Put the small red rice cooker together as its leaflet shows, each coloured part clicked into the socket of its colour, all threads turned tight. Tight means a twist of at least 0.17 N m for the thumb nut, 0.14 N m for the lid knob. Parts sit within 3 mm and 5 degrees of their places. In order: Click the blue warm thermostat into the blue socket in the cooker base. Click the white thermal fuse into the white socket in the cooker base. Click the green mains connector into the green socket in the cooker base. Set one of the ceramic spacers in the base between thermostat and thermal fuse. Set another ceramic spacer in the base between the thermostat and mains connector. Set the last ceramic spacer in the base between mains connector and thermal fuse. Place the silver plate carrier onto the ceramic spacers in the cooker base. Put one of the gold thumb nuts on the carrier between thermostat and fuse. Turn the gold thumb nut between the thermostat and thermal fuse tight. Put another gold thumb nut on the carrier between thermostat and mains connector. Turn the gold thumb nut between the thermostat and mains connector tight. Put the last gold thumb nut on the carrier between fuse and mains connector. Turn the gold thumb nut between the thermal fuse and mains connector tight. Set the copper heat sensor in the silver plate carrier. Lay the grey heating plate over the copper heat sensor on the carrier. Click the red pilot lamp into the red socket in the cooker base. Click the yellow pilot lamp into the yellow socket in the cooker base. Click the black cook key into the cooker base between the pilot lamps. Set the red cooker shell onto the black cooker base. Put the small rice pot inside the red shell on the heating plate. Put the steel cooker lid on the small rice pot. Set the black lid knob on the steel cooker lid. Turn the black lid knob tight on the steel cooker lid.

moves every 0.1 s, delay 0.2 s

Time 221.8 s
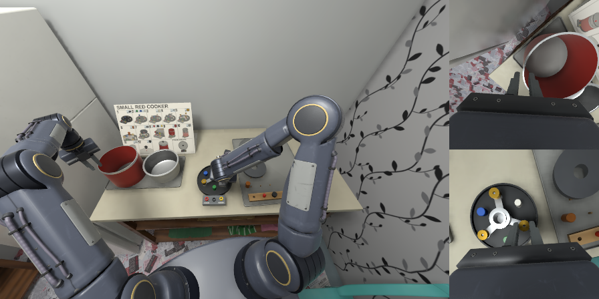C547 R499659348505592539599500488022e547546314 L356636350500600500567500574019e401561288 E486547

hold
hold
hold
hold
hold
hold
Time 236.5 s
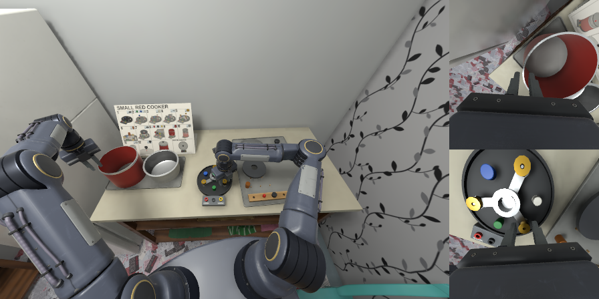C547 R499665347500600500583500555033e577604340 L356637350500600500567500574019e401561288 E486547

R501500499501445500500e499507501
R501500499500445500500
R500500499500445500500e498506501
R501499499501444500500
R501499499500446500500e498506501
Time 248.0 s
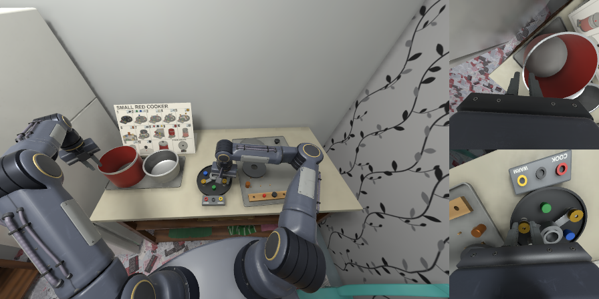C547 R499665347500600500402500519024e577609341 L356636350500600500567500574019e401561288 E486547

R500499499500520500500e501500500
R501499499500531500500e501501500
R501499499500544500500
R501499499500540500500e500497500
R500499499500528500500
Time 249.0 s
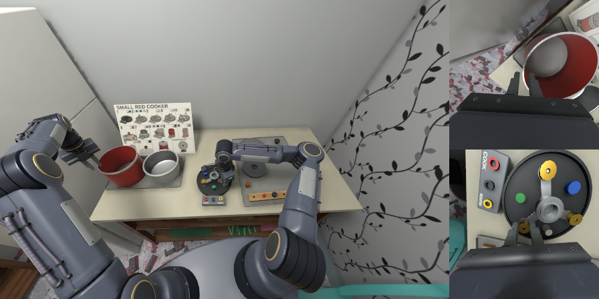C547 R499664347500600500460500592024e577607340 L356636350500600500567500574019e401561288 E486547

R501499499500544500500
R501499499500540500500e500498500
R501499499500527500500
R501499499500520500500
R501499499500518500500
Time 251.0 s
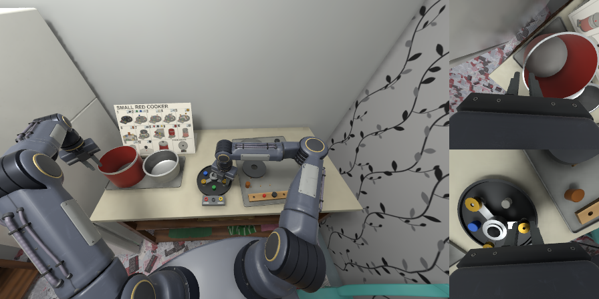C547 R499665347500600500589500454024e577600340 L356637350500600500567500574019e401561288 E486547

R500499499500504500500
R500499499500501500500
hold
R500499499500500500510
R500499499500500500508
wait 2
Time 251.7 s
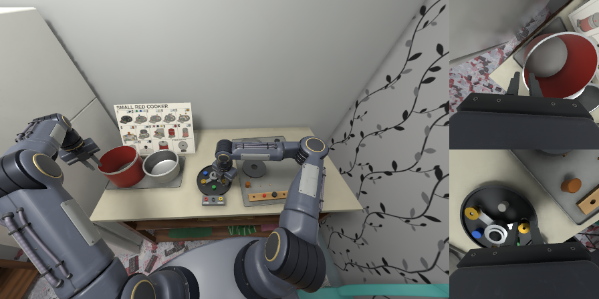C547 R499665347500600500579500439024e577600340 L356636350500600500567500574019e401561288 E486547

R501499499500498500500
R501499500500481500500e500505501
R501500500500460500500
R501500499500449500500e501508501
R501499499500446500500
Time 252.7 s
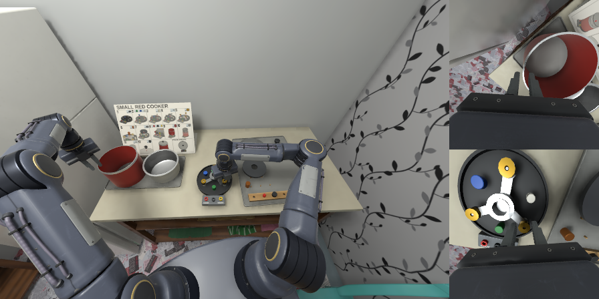C547 R499664347500600500589500545032e577604340 L356636350500600500567500574019e401561288 E486547

R501500500500445500500e500507501
R501499500501445500500e498507501
R500499499501444500500
R500499499500444500500e498504501
R501499499500445500500
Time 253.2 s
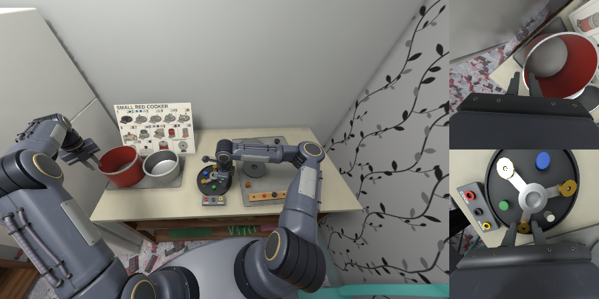C547 R499665347500600500517500599032e577607340 L356636350500600500567500574019e401561288 E486547

R501500499500444500500e501504500
R501500499501444500500e498507501
R500499499500445500500
R500499500500446500500e498503501
R500500499500446500500e501505500
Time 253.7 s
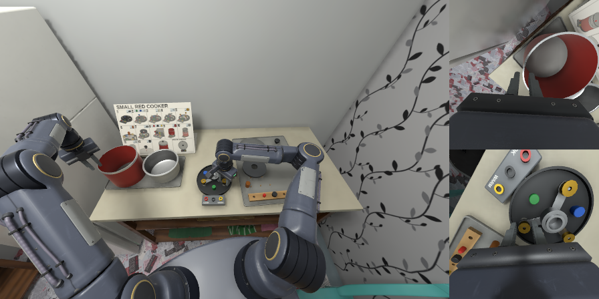C547 R499664347500600500423500564032e577609341 L356636350500600500567500574019e401561288 E486547

R501499499500445501500e500505500 Le500503501
R501499499501444500500e501503500
R500499500501444500500e498502501
R500500499500444500500e498506501
R500499499500446500500
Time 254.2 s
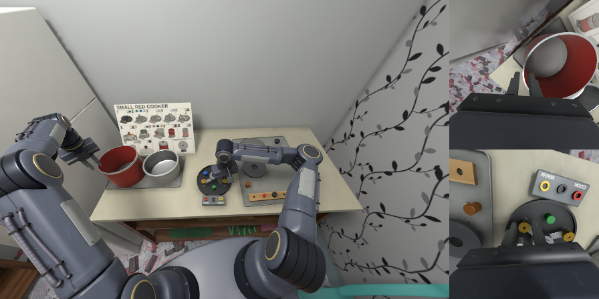C547 R499664347500600500406500467032e577611341 L356636350500600500567500574019e401561288 E486547

R501500499500464500500
R501500499500485500500
hold
R500499499
R500499500500501500488
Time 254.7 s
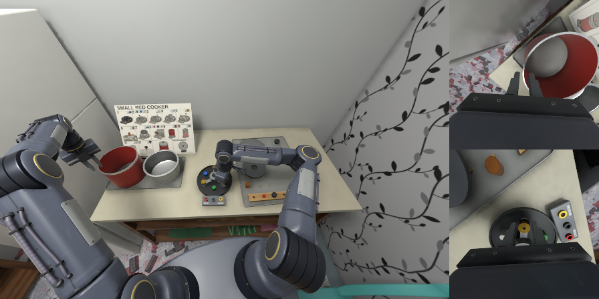C547 R499665347500600500462500407032e577612341 L356637350500600500567500574019e401561288 E486547

hold
hold
hold
hold
hold
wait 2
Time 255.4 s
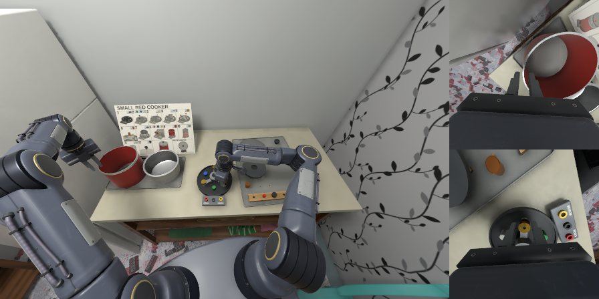C547 R499665347500600500463500407032e577612341 L356637350500600500567500574019e401561288 E486547

R501499499500501501500e499506500
R501499499500518500500e500504500
R501499499500541500493
R501499499500553500504e499498500
R500499499500556500500
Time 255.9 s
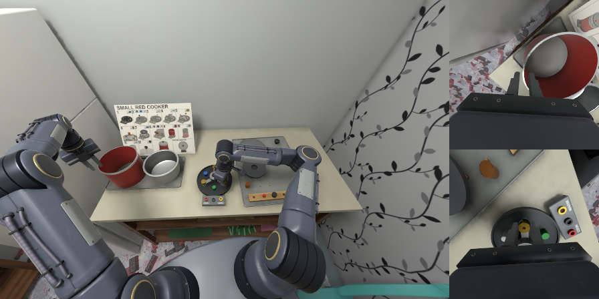C547 R499665347500600500446500416024e577612341 L356637350500600500567500574019e401561288 E486547

R500499499500554500500e500496500
R500499499500555500500e501498500
R500499499500555500500e501498500
R500499499500556500500e500496500
R500499499500555500500e500497500
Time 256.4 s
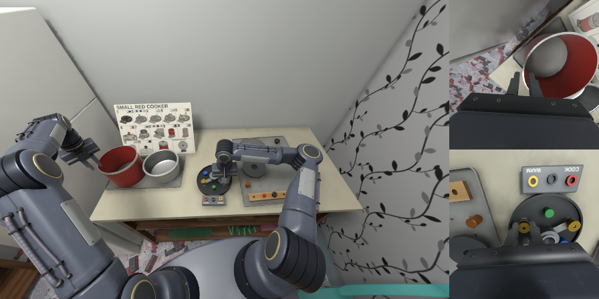C547 R499664347500600500400500493024e577610341 L356636350500600500567500574019e401561288 E486547

R500499499500555500500e500497500
R500499499500556500500e500496500
R500499499500555500500e500496500
R500499499500555500500e501496500
R500499499500555500500e501496500
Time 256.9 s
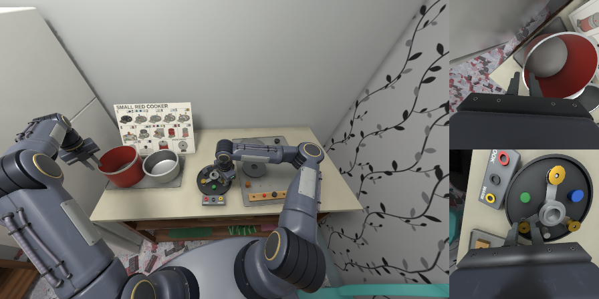C547 R499664347500600500453500588024e577608340 L356636350500600500567500574019e401561288 E486547

R500499499500556500500e501497500
R500499499500556500500
R500499499500556501500e501496499
R500499499500554501500
R500499499499543500500e501498500
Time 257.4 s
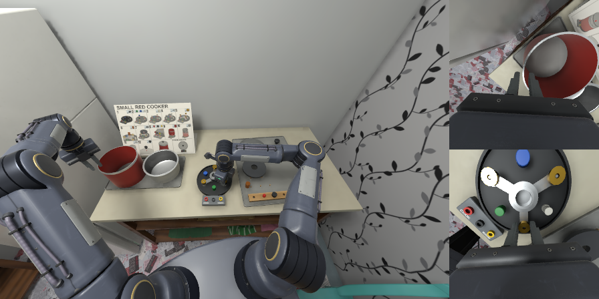C547 R499665347500600500543500590024e577606340 L356637350500600500567500574019e401561288 E486547

R500499499499528500500
R500499499500521500500
R500499499500518500500e501499500
R500499499500518500500
R500499499500519500500
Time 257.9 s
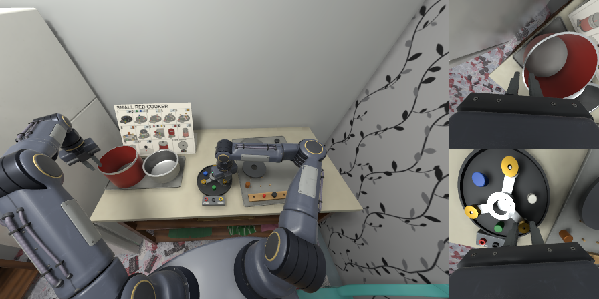C547 R499665347500600500593500537024e577604340 L356637350500600500567500574019e401561288 E486547

R500499499500531500500e500499500
R500499499500546500500
R500499499500554500500e499496500
R500499499500552500500
R500499499500536500500e500498500
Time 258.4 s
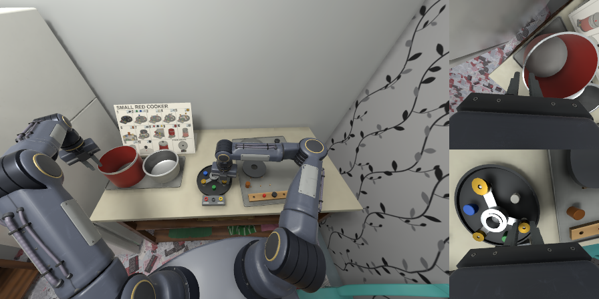C547 R499665347500600500597500477024e577602340 L356636350500600500567500574019e401561288 E486547

R500499499500514500500
hold
hold
R501499499500500500510
R501499499500500500508
hold
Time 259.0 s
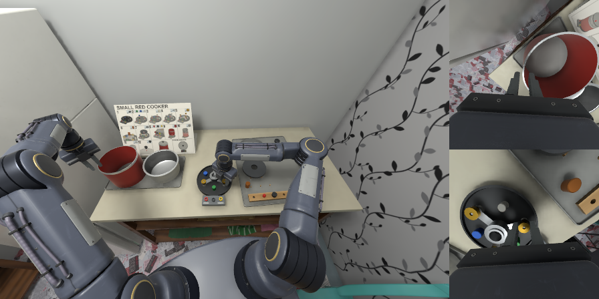C547 R499665347500600500579500439024e577601340 L356637350500600500567500574019e401561288 E486547

hold
R500500500500498500500
R500500500500481500500
R500500499500460500500e500506501
R501499499500448500500
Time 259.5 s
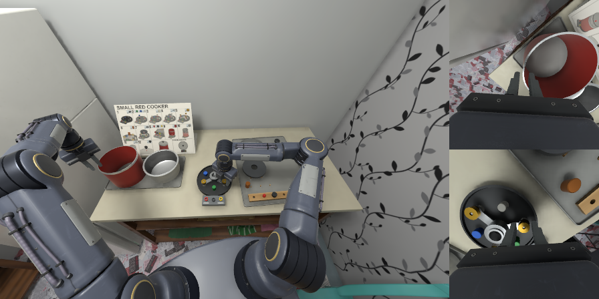C547 R499665347500600500580500439032e577601340 L356637350500600500567500574019e401561288 E486547

R501499499500445500500e501508501
R501499499501445500500
R500500499500444500500e501507501
R500499500500445500500e501507501
R500500500500445500500e501507501
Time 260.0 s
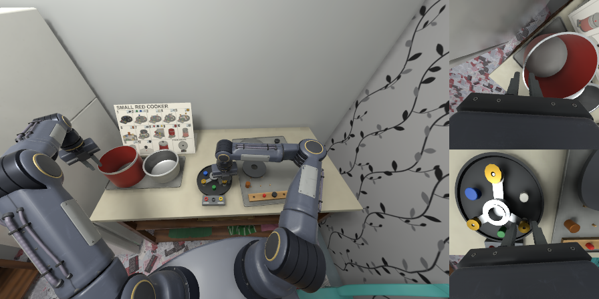C547 R499665347500600500597500526032e577603340 L356636350500600500567500574019e401561288 E486547

R501500499500444500500e499506501
R501499499500445500500e499507501
R501499499501445500500
R500500499501445500500e499504501
R500500499500446500500e498505501
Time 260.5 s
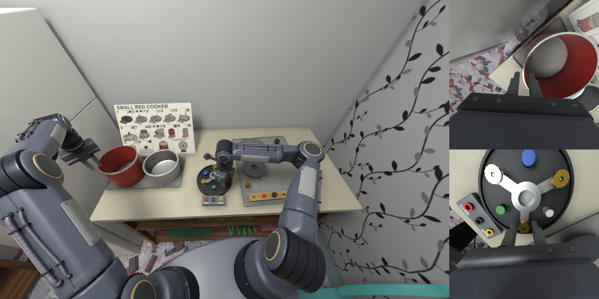C547 R499665347500600500526500596032e577607340 L356637350500600500567500574019e401561288 E486547

R501499500500446500500e501505500
R501499499500445500500e501504500
R500499499500444500500e499506501
R500499499500445500500
R500500500501444500500e501503500
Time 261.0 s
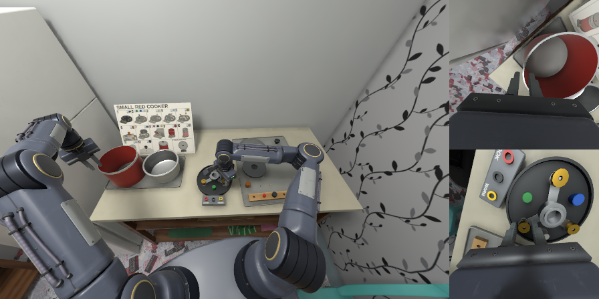C547 R499665347500600500430500572032e577609340 L356636350500600500567500574019e401561288 E486547

R501500499501445500500e500505500 Le499502501
R501499499500445500500
R500499499500445500500e499503501
R500500499500445500500e499506501 Le500502502
R500499499500445500500e501504500
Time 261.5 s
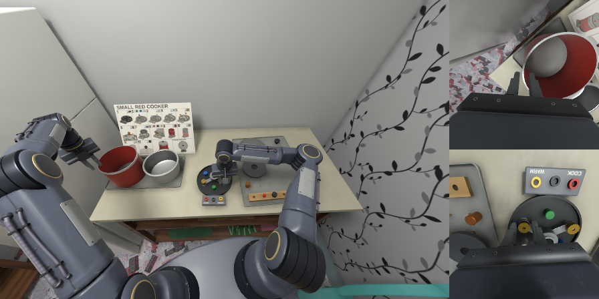C547 R499665347500600500403500477032e577610341 L356636350500600500567500574019e401561288 E486547

R501499499500445500500 Le500505501
R500498500500463500500
R500500499500485500500
R501501499
hold
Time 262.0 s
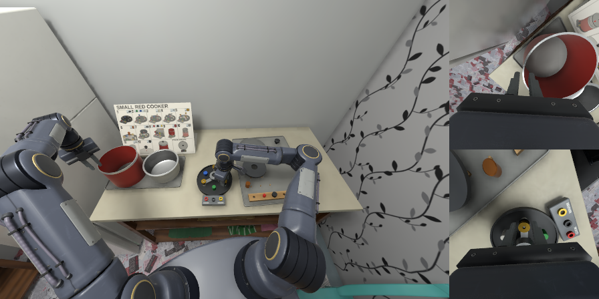C547 R499665347500600500461500408032e577611341 L356636350500600500567500574019e401561288 E486547

R500499499500500501485
R500499499
hold
hold
hold
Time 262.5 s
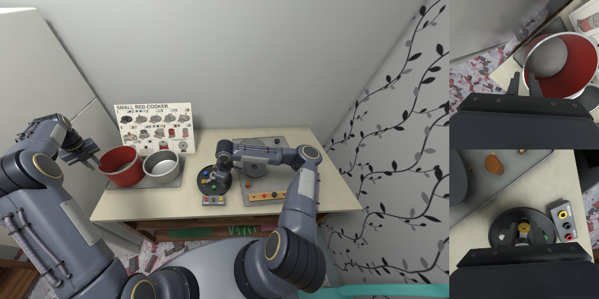C547 R499665347499600500463500407032e577612341 L356636350500600500567500574019e401561288 E486547

hold
R500499499500502500500
R500500499500518500500e498504501
R500500499500538500490
R500500499500549500500e500498500
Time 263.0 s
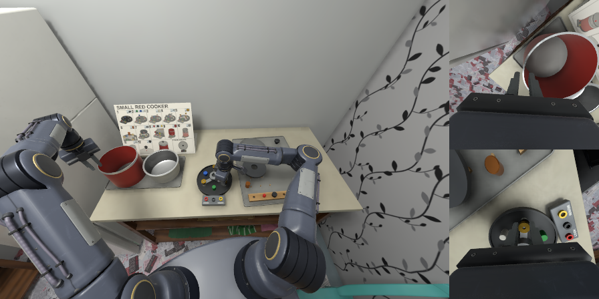C547 R499665347499600500459500409023e577612341 L356636350500600500567500574019e401561288 E486547

R500500499500550500500e500498500
R500500499500550500500e500499500
R500500499500552500500e499499501
R500500499500552500500 Le499499502
R500500499500551500500
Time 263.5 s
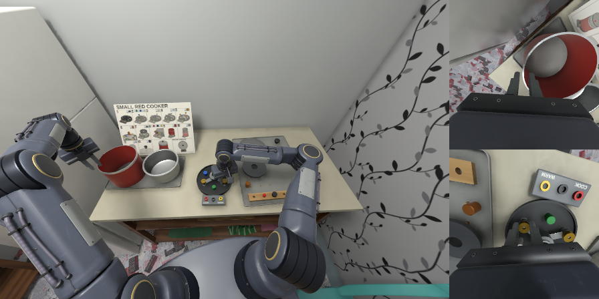C547 R499664347500600500403500477023e577610341 L356636350500600500567500574019e401561288 E486547

R500499499499551500500e500497500
R500500499499550500500
R500500499500539500500e501498500
R500500499500527500500
R500499499500520500500
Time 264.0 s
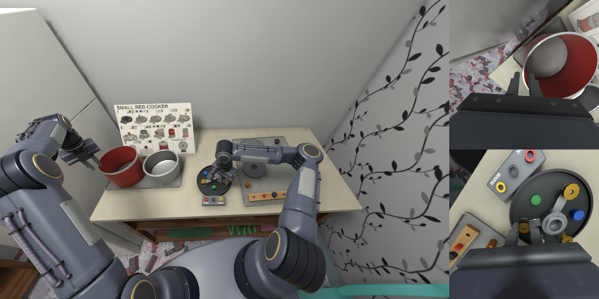C547 R499665347500600500419500559023e577609341 L356637350500600500567500574019e401561288 E486547

R500499499500517500500
R500500499500516500500e501501500
R500500499500517500500
R500500499500528500500e501500500
R500499499500542500500e501499500
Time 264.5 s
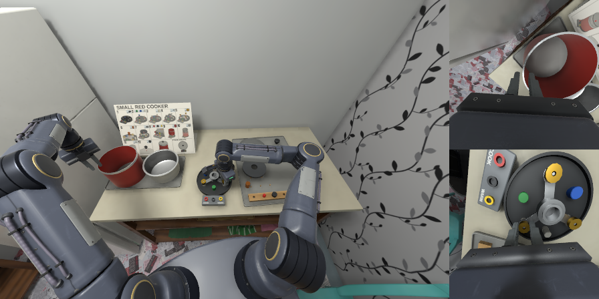C547 R499664347500600500452500588023e577608341 L356636350500600500567500574019e401561288 E486547

R500500499500550500500e501498500
R500500499500552500500e501497500
R500500499500551500500e501497500
R500500499500552501500
R500500499500552501500e499498500
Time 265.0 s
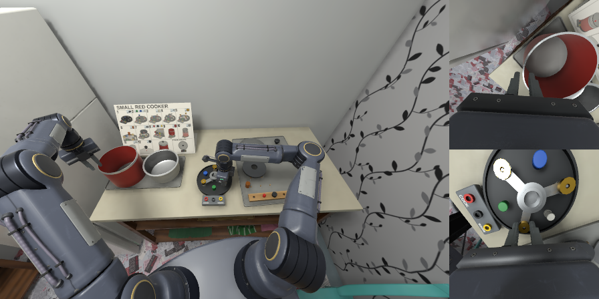C547 R499665347500600500531500595023e577607340 L356636350500600500567500574019e401561288 E486547

R500500499500551500500
R500500499500551500500e499497500
R500500499500550500500
R500500499500540500500e500498500
R500499499500527501500
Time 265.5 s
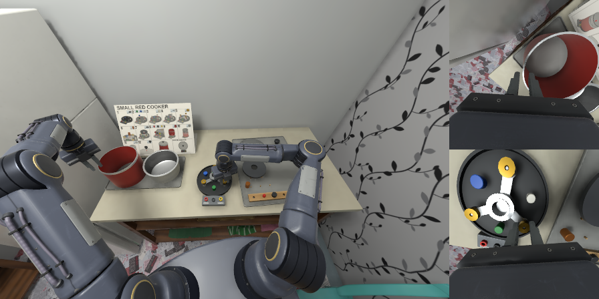C547 R499665347500600500596500528023e577604340 L356637350500600499567500574019e401561288 E486547

R500499499500517501500
R500499499500510500500
R500499499500507500500
R500499499500506500500
R500499499500506500500
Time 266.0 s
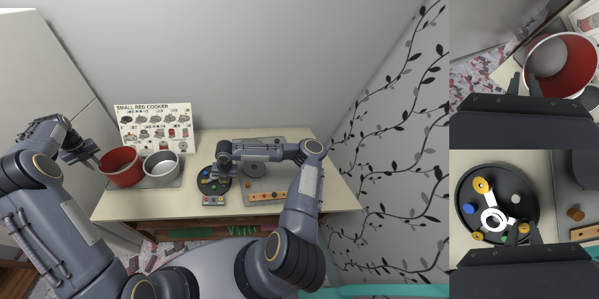C547 R499665347500600500599500488023e577603340 L356637350500600500567500574019e401561288 E486547

R500499499500507500500e502502500
R500499499500507501500
R500499499500498500500
hold
hold
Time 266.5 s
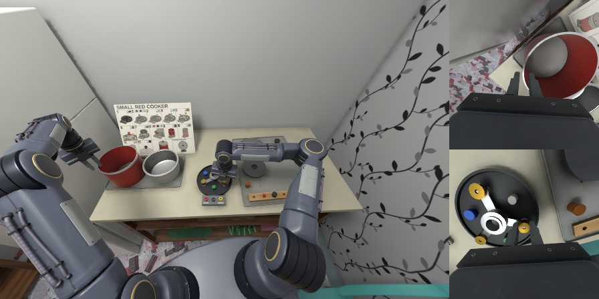C547 R499665347500600500597500478023e577602340 L356636350500600500567500574019e401561288 E486547

hold
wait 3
R500499499500503500500
R500499499500513500500
R500499499500519500500
R500499499500512500500
